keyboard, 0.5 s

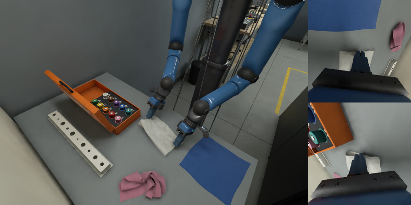R -3 673 590, -42 84 -34, 66 54 53, 2. L 143 673 409, -42 84 -34, -65 -54 -53, 2. Base. Camera 701, 3 69 73, 100 -4 0

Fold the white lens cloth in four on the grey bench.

R> d3 f1 w3 x1 L> d3 f1 w3 x1
